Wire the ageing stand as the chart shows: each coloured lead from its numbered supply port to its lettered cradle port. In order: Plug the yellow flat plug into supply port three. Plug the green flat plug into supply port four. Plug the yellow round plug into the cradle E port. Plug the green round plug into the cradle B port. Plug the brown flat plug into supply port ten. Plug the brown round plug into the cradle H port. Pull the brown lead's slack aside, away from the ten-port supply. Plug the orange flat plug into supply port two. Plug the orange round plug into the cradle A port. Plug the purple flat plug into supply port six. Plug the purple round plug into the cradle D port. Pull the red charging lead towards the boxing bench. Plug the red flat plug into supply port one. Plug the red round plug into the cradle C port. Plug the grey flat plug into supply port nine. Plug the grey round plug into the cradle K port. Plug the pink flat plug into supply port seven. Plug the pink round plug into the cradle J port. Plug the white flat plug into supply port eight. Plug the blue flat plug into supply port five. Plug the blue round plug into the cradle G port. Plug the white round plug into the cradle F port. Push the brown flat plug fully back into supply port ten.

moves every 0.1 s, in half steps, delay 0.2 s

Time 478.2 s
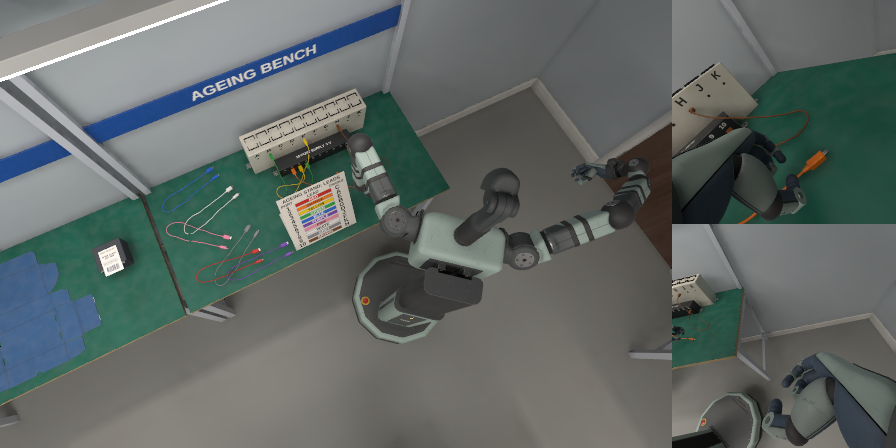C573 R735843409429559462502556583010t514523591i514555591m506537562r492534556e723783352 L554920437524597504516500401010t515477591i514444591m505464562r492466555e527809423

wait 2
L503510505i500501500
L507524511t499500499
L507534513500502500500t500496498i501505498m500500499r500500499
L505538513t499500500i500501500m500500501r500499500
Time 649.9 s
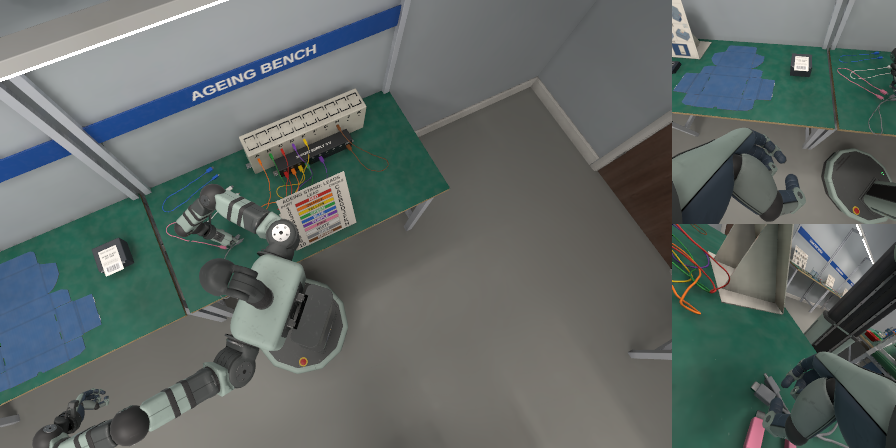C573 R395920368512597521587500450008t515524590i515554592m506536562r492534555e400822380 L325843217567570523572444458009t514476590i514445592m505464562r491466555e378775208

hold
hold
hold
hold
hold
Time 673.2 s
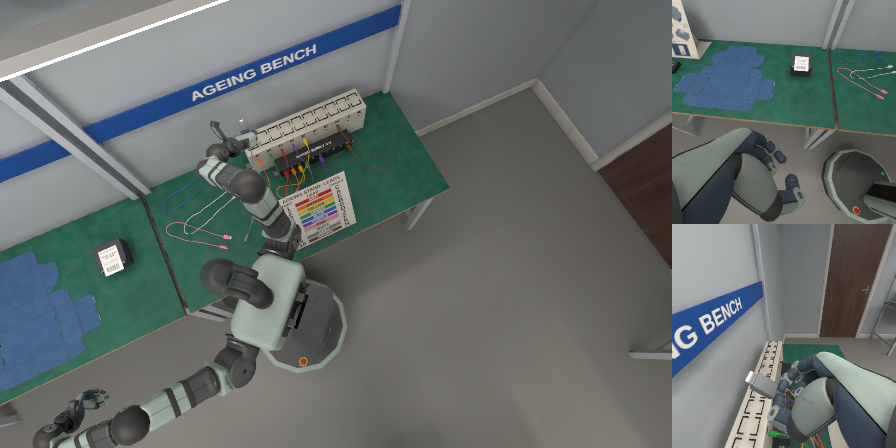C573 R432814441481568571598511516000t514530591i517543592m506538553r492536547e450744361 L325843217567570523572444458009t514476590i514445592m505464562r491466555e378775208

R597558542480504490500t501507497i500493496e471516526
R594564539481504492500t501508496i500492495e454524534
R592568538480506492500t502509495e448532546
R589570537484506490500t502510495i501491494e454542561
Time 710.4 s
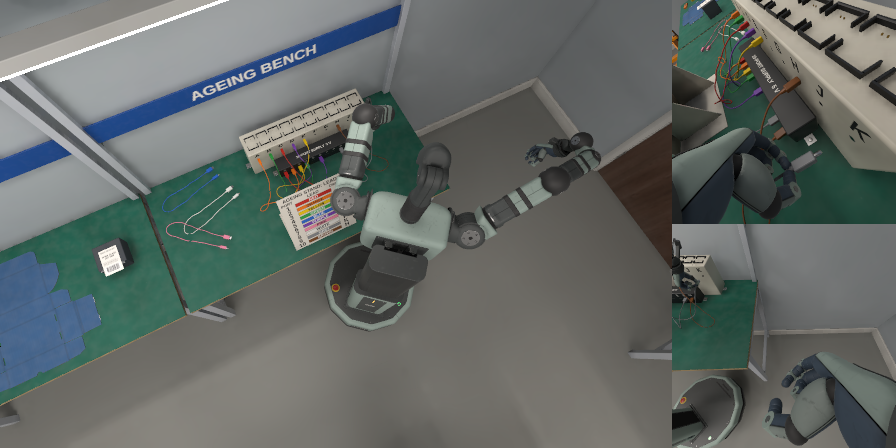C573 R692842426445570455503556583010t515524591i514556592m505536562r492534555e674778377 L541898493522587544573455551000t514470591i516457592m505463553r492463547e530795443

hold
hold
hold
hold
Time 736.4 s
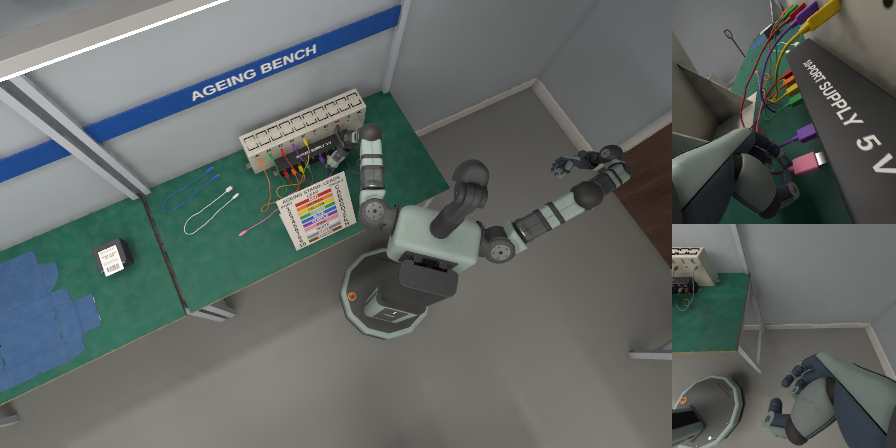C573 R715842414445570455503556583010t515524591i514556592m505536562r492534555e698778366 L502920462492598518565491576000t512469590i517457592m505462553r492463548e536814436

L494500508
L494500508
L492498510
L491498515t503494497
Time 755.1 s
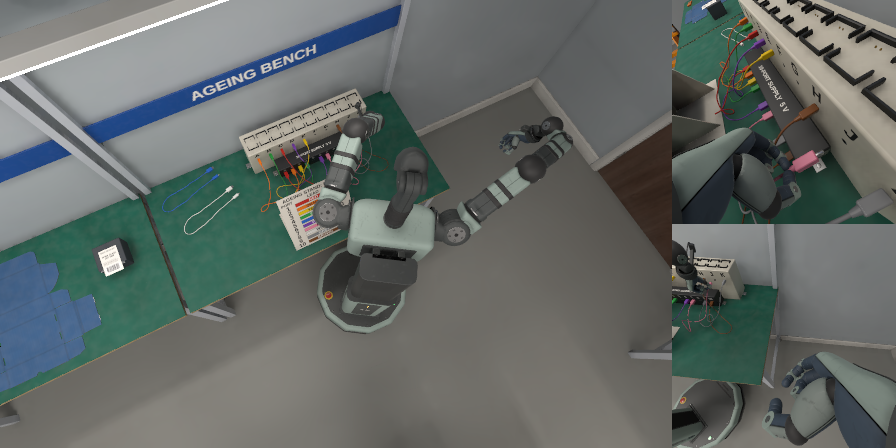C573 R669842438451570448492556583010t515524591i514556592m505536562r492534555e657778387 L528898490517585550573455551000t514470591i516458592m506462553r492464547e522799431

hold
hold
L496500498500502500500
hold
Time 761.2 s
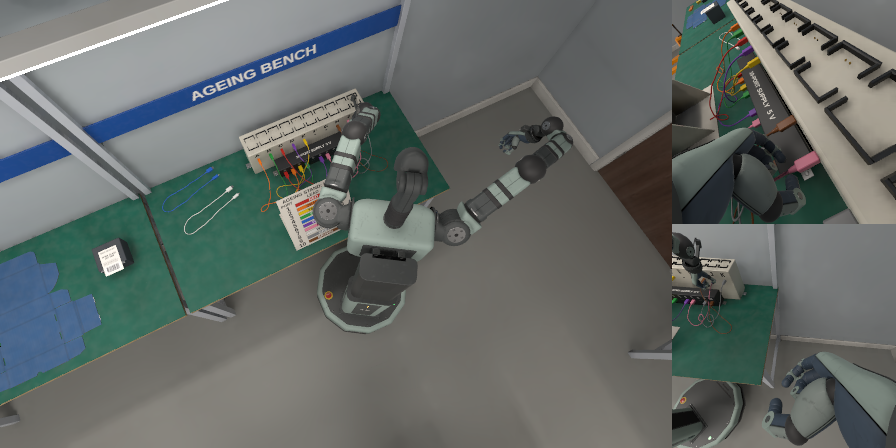C573 R669842438451570448492556583010t515524591i514556592m505536562r492534555e657778387 L524895496518587546573457553010t514477590i515444591m506464562r492466555e521799432

L425424462493538513500
L414426466492542517500
L406430468492546519500
L404434473494546519500
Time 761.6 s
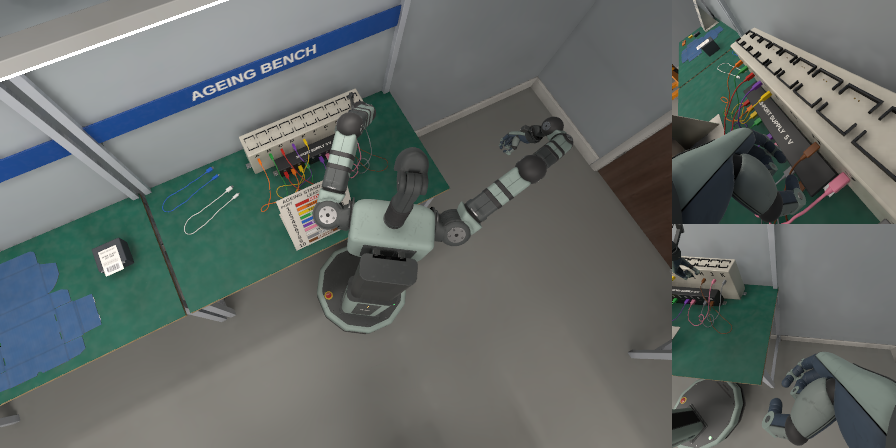C573 R669841437451570448492556583010t515524591i514556592m505536562r492534555e657778387 L512880487521590537587465535010t514477590i515445591m506464562r492466555e514779426

L401436475496546519500
L399438475498546520500
L399440475500546520500e477452460
L397442478500546518500e471458459
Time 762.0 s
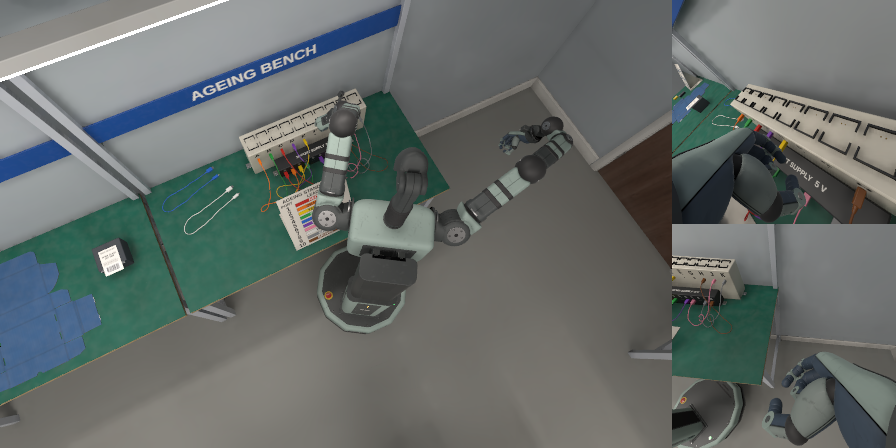C573 R669842437451570448492556583010t515524591i514556592m505536562r492534555e658778387 L493867482519594527597478507010t514477590i515445591m506464562r492466555e509768419

L401446481502542516500e459464462
L407452482504538516500
L424460485503530512500
L444472488503520508500
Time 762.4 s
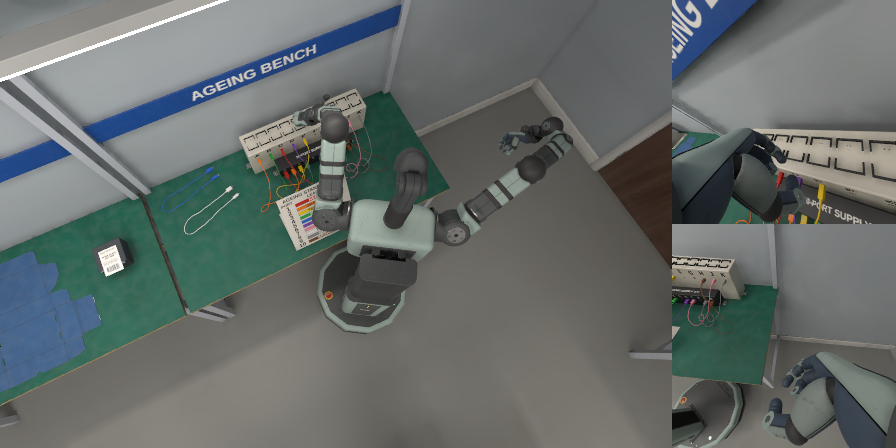C573 R669842437451570448492556583010t515524591i514556592m505536562r492534555e658778387 L469853476513597522595494470010t514477590i515445591m506464562r492466555e499756407

L467484494503510506500
L488494497
L498498498500500500500
hold
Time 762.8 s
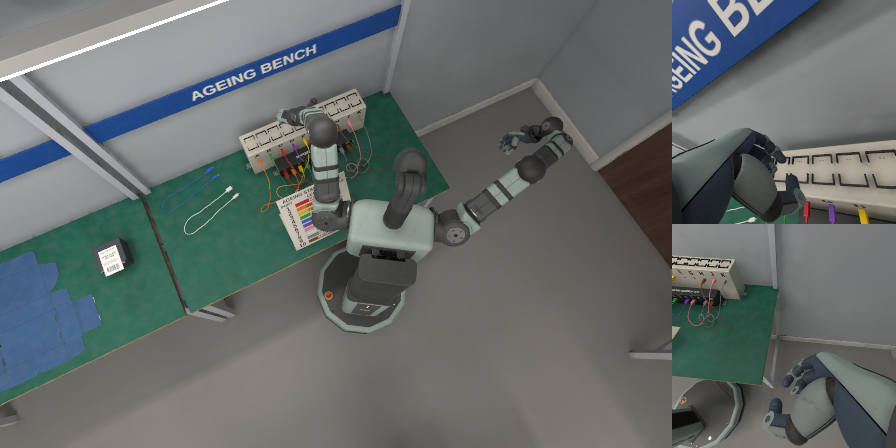C573 R669841437451570448492556583010t515524591i514556592m505536562r492534555e658778387 L459848474510597522590500457010t514477590i515445591m506464562r492466555e494753404

hold
B498503501
B491512503
L494500497 B483523506
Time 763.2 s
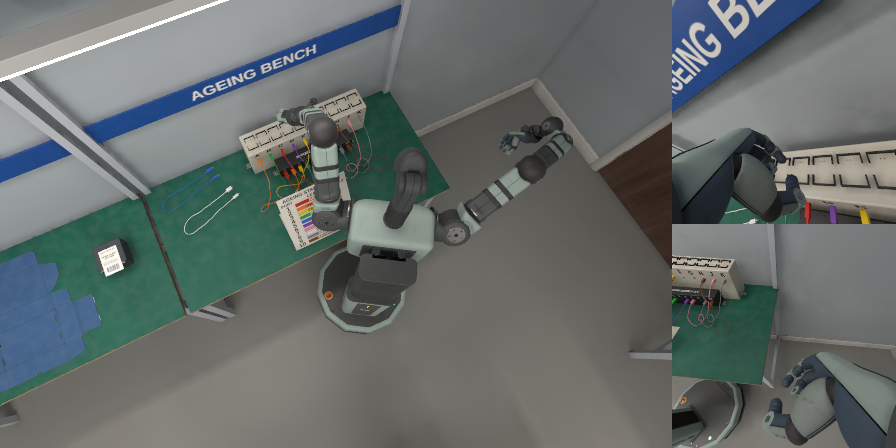C573 R669842437451570448492556583010t515524591i514556592m505536562r492534555e657778387 L458848474510597522590500457010t514477590i515445591m506464562r492466555e494753403

B475532510
B469540512
B466546513
B464548514
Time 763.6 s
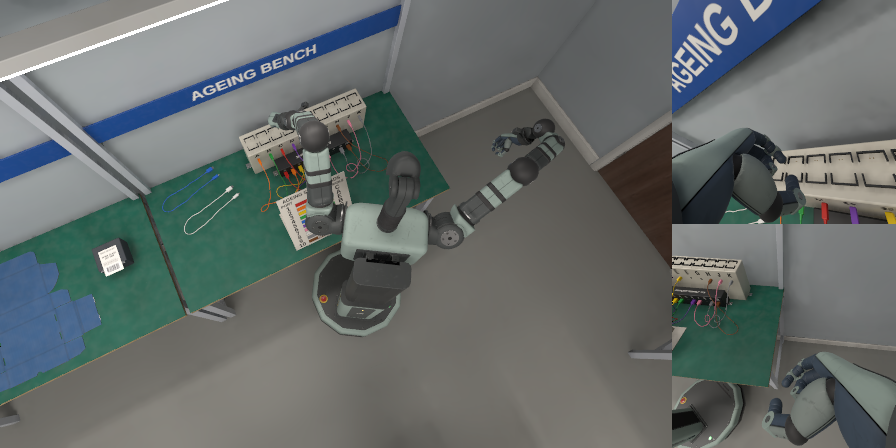C573 R655842433452570447490556582010t515524591i514556592m505536562r492534555e641777381 L444848465509597522591500460010t514477590i515445591m506464562r492466555e477753393

B465546514
B468542512
B473536510
B479527508
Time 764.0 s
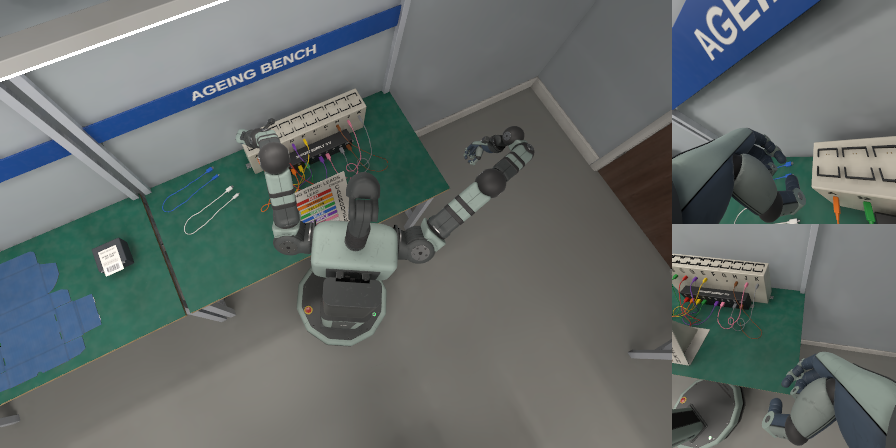C573 R627841423455570445487556582010t515524591i514556592m505536562r492534555e618778372 L415848446509597522593500463010t514477590i515445591m506464562r492466555e453753377

B487517505
hold
hold
hold
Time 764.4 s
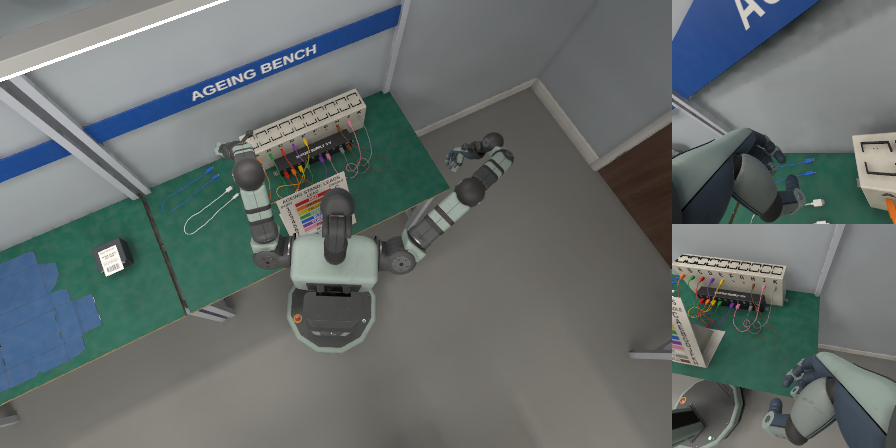C573 R613841418456571444485556582010t515524591i514556592m505536562r492534555e608779368 L401848437509597523594499465010t514477590i515445591m506464562r492466555e444754370

hold
hold
hold
hold
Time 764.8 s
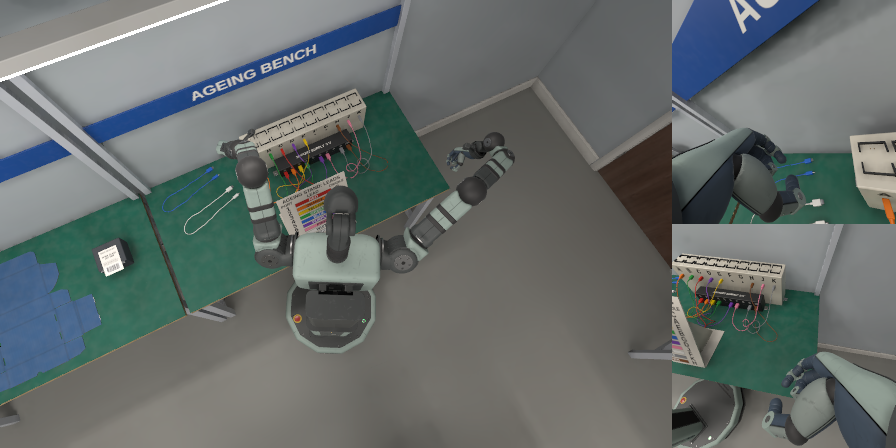C573 R616842419456570444485556582010t515524591i514556592m505536562r492534555e609778368 L404848438508597522594500465010t514477590i515445591m506464562r492466555e444754370

hold
hold
hold
L488524492500506500500
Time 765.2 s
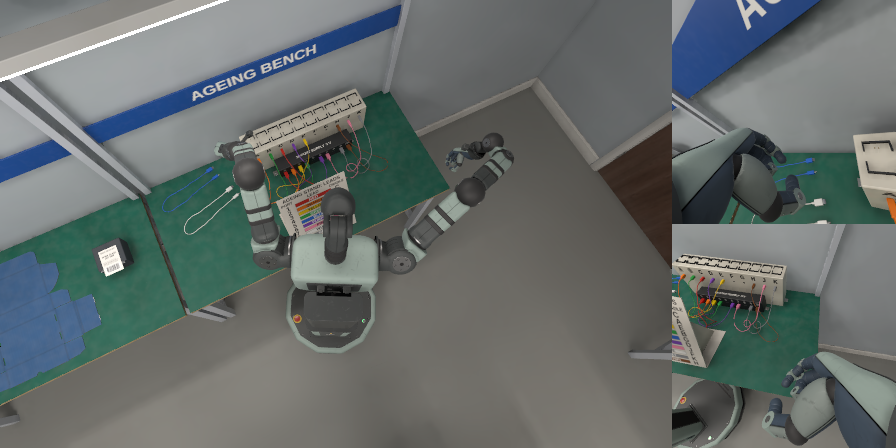C573 R615841419456570444485556582010t515524591i514556592m505536562r492534555e608778368 L402848437509597523594500465010t514477590i515445591m506464562r492466555e444753370

L474554485500512500500
L464580483502518498500
L456596483502522498500
L455606481500524500500
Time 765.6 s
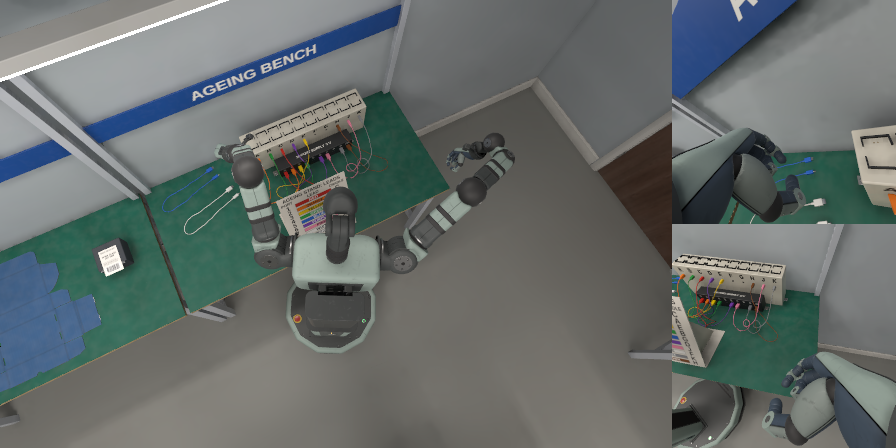C573 R616842419456570444485556582010t515524591i514556592m505536562r492534555e608778368 L400854436509597522592500461010t514477590i515445591m506464562r492466555e440756373

L455606481500524500500
L457606481502524498500
L457608479502524498500
L457610479502522500500
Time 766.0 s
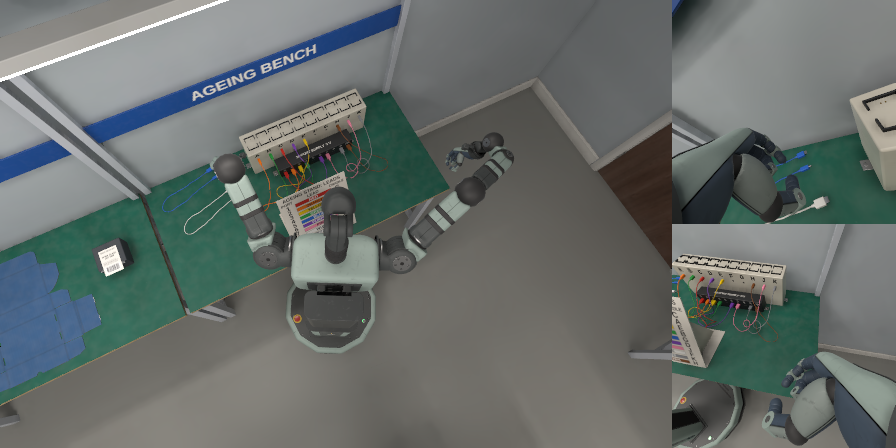C573 R615842419456570444485556582010t515524591i514556592m505536562r492534555e608778368 L390880432514597519582499443010t514477590i515445591m506464562r492466555e420773381

L459610481502520500500
L466604485502516500500
L472594487502512500500
L484572490502508500500
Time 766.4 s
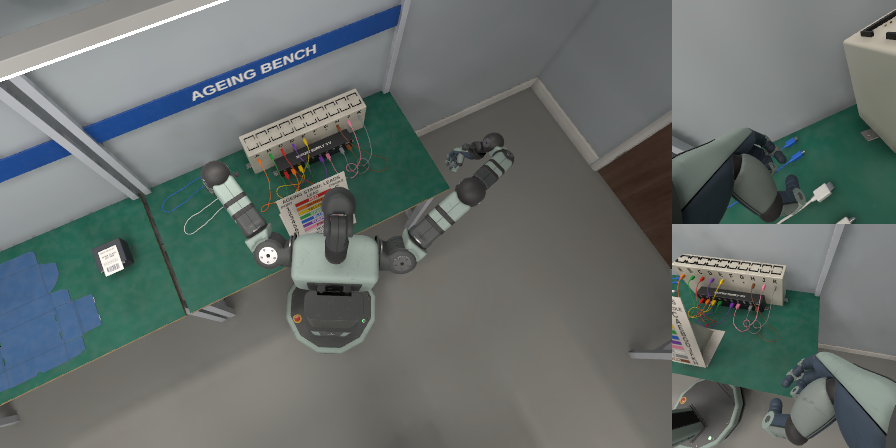C573 R615841419456570444485556582010t515524591i514556592m505536562r492534555e608778368 L381902428517597517573500432010t514477590i515445591m506464562r492466555e409790384

L492550492500504500500
L498526496
hold
L500498498
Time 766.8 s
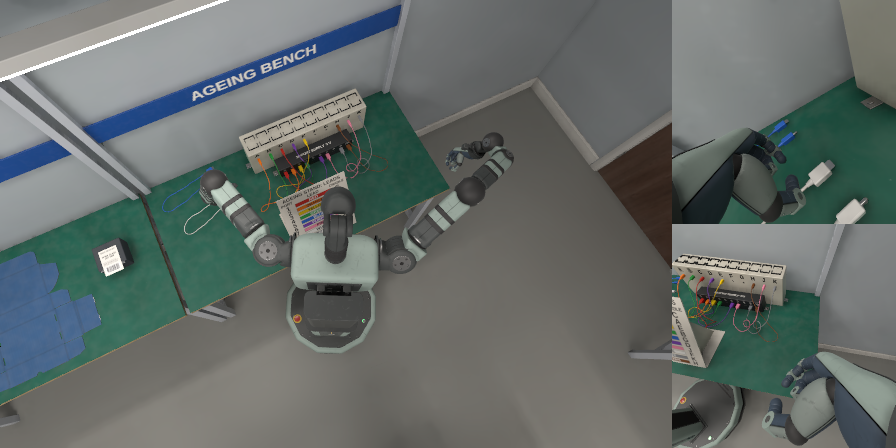C573 R615841419456570444485556582010t515524591i514556592m505536562r492534555e608778368 L377919426517597516568500427010t514477590i515445591m506464562r492466555e404808385

L500498498
hold
hold
L502498500
L504498500
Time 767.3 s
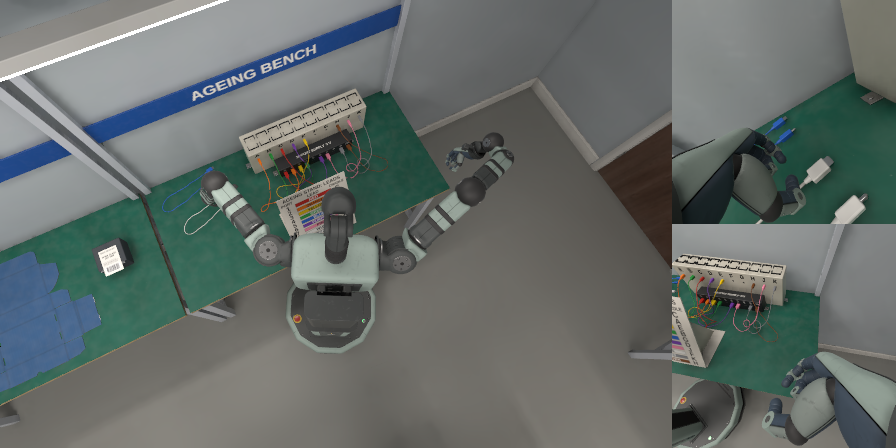C573 R615841419456570444485556582010t515524591i514556592m505536562r492534555e608778368 L377920426517597516568500427010t514477590i515445591m506464562r492466555e404809385

hold
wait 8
L500498496
hold
hold
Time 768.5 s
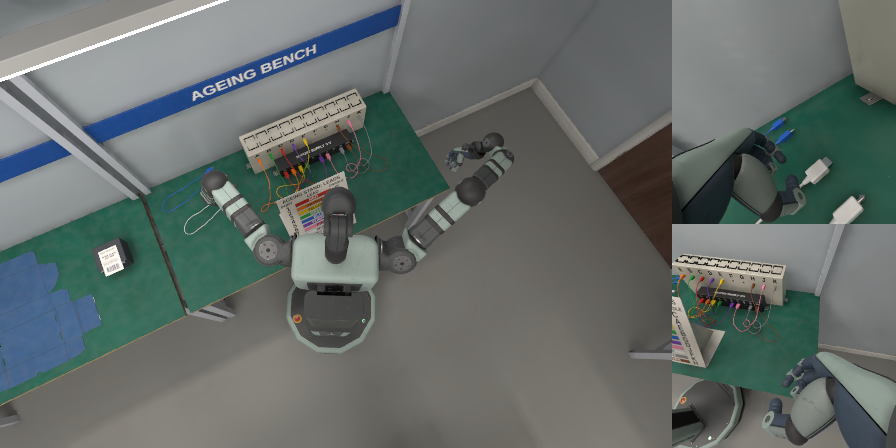C573 R615841419456570444485556582010t515524591i514556592m505536562r492534555e608778368 L377920427517597516568500427010t514477590i515445591m506464562r492466555e404808385

hold
L500512500502500498500t500499500i500501500
L500526500t500496499i500503499m500500499r500500499
L500536498t500499500i500501500m500500501r499500500
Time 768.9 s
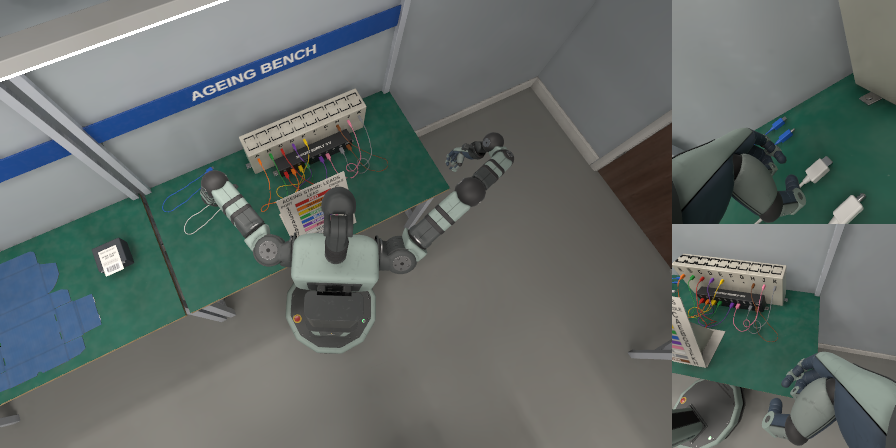C573 R615841419456570444485556582010t515524591i514556592m505536562r492534555e608778368 L377920426517597517568500427010t514477590i515445591m506464562r492466555e404808385

L502540500r500500501
L502534498r500500501
L502522498
L500510498
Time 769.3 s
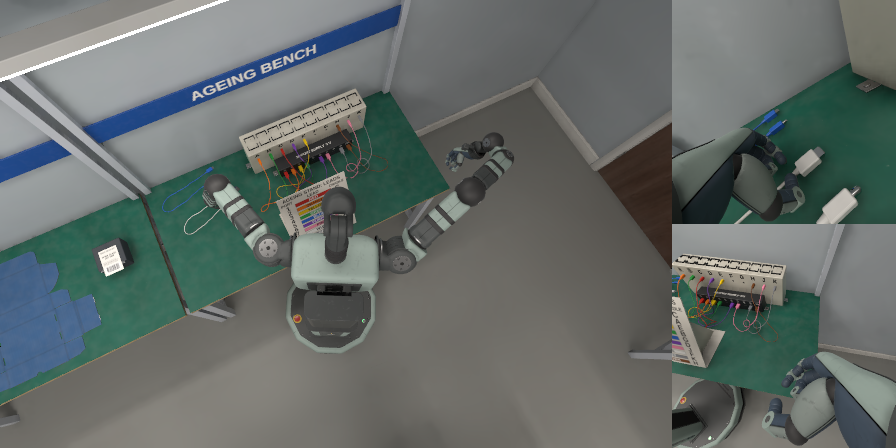C573 R615841419456570444485556582010t515524591i514556592m505536562r492534555e608778368 L377929427518597517568500427008t514476590i515446591m506464563r492466556e404818386

hold
Li500499501
Lt500499501i500501501
Lt500495501i500504501
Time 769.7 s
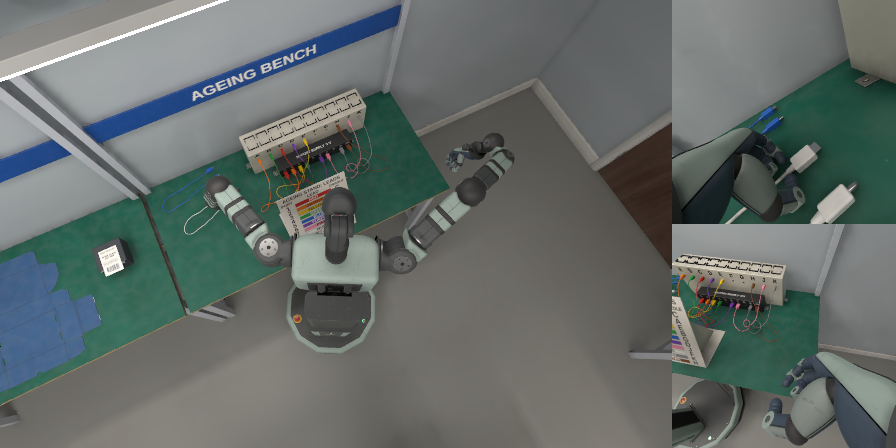C573 R615842419456570444485556582010t515524591i514556592m505536562r492534555e608778368 L377930427518597517568500427008t515476590i515446591m506464563r492466556e404819386

Li500505500
Lt500496500i501505500
Li501505500
Li501505500
Li500505500
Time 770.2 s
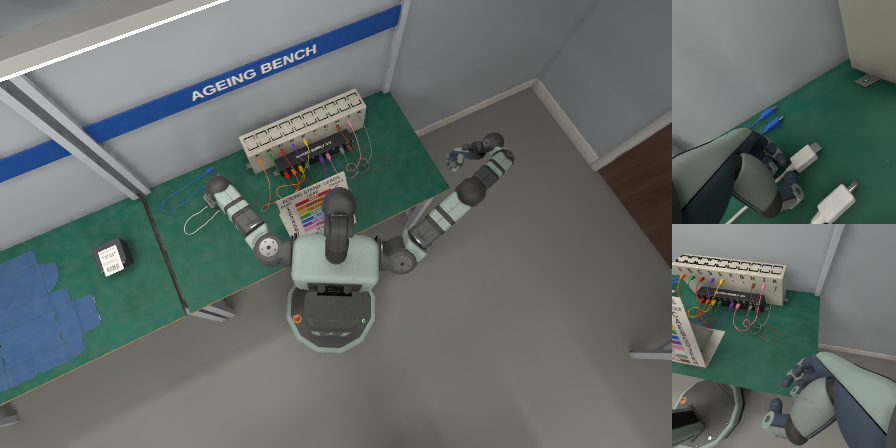C573 R615842419456570444485556582010t515524591i514556592m505536562r492534555e608778368 L377930427518597517568500427002t515472590i515451592m506464563r492466556e404819386

Lt499497500i500505500
Lt500496500
Lt500499499i500501499
Lt500495498i501505497m500500498r500500498
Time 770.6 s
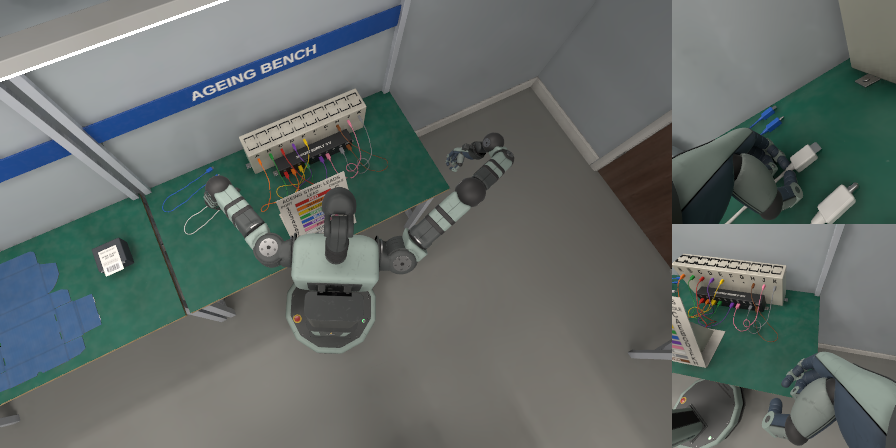C573 R615842419456570444485556582010t515524591i514556592m505536562r492534555e608778368 L377930427518597517568501427000t515471590i516456592m506464563r492466556e404819386

Lt501491496i502509495m500500497
Lt501490495i502510494r500500497
Lm500500497
Lm500500497r500500498
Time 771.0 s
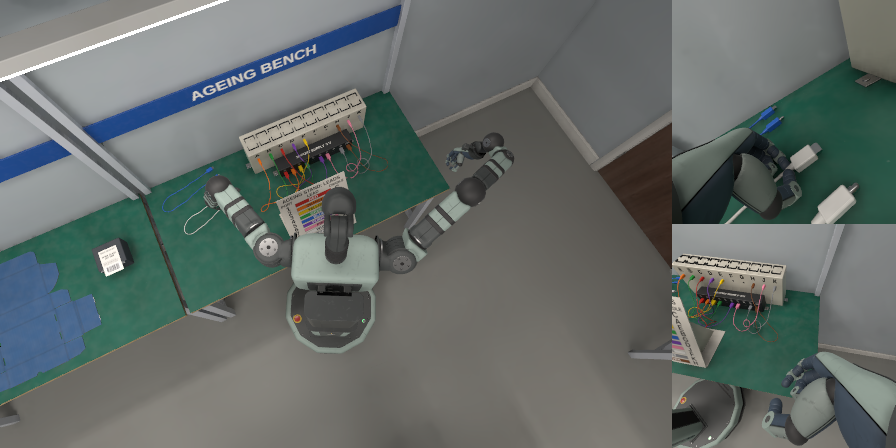C573 R615842419456570444485556582010t515524591i514556592m505536562r492534555e608778368 L377930427518597517568500427000t515470590i516457591m506463561r492466554e404819386

Lt501491496r500500498
Lm500500497r500500498
L502498496
L504482496500498498500m500500497r500500498
L504462496500496500500t501492497i501508496r500500498
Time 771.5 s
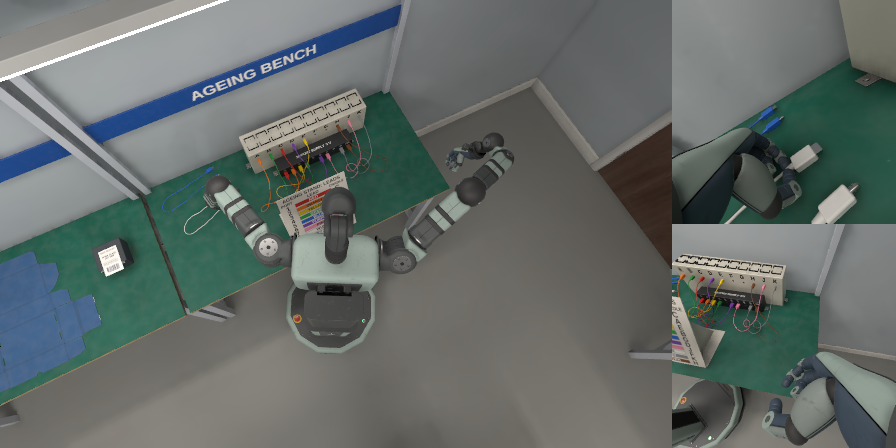C573 R615841419456570444485556582010t515524591i514556592m505536562r492534555e608778368 L377930427518597517568500427000t515470589i516457591m506463557r492466551e404819386

L510440494500490500500t501495498i501505497m500500498
L520422491500482500500t500496499i500504498m500499498r500499498
L530410489500470500500t500495498i500505497
L540408485498456500500t501494497i501506496
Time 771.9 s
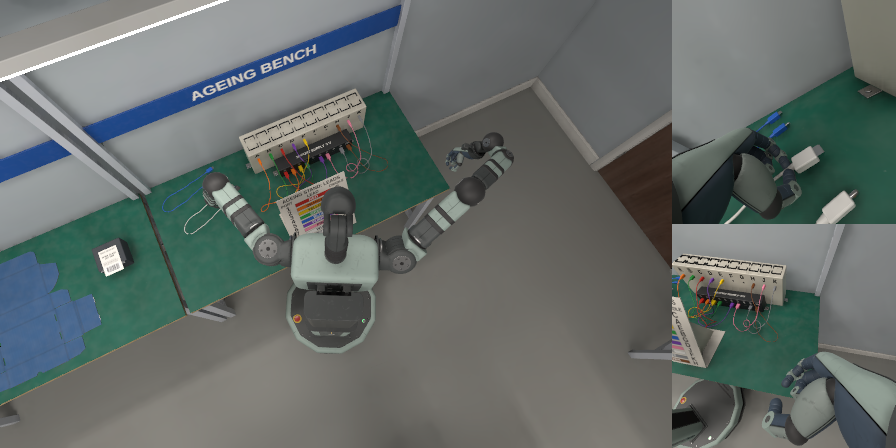C573 R615841419456570444485556582010t515524591i514556592m505536562r492534555e608778368 L379920426518597518573500431000t515470590i517457592m506463554r492466549e404805385

L548418483498448500500t501493497i502507496r500499499e548416507
L552428483498444500500t501492496i501508495
L554438484498442502500t501491496i498508495
L554444486498442502500t502490495i498508494
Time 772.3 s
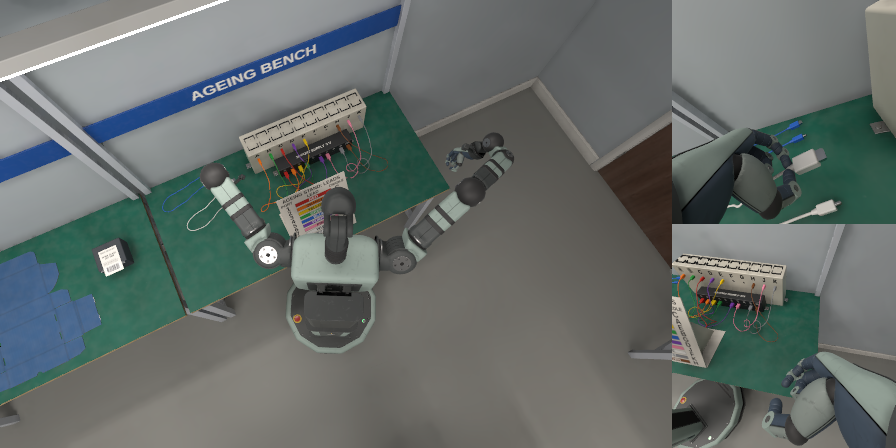C573 R615842419456570444485556582010t515524591i514556592m505536562r492534555e608778368 L388902423511597523591499460000t514469590i520458591m506462553r492465547e413786385

L558448484498442502500i501510493
L562450482498442502500
L564452484500450500500i502510494
L562454486500460500500
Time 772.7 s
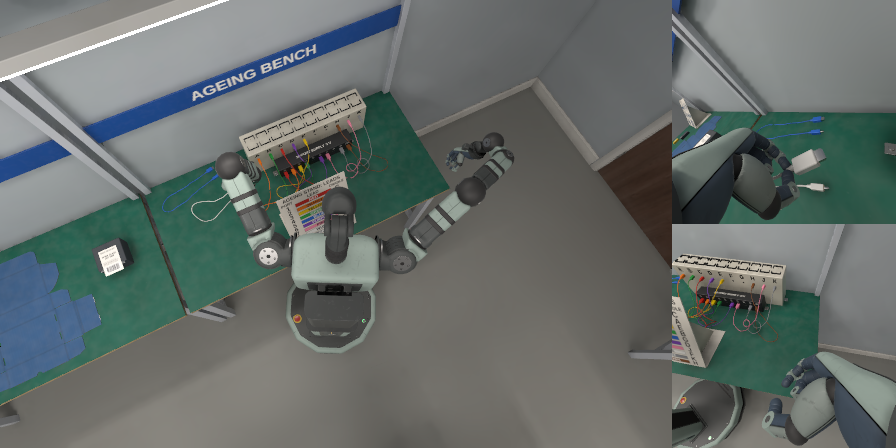C573 R615842419456570444485556582010t515524591i514556592m505536562r492534555e608778368 L399890421501597525600499497000t513469590i516457592m506462553r492464547e425780389

L550460489498474500500
L532470491498488500500
L514486494500496500500t503491496i502508495
L502496498500498500500t502494498i501506497
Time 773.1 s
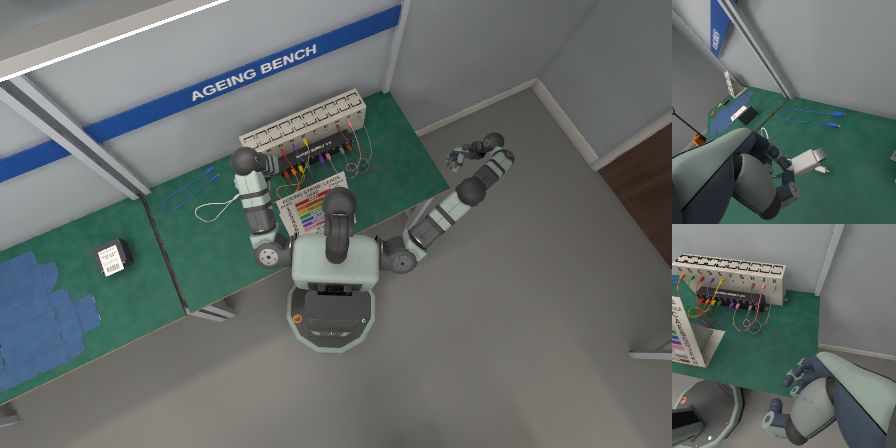C573 R615842419456570444485556582010t515524591i514556592m505536562r492534555e608778368 L413879418493597524596500527000t513469590i516457592m506462553r492464547e437773389

Lt502495498i501505497
hold
Lm500500501
L500500498
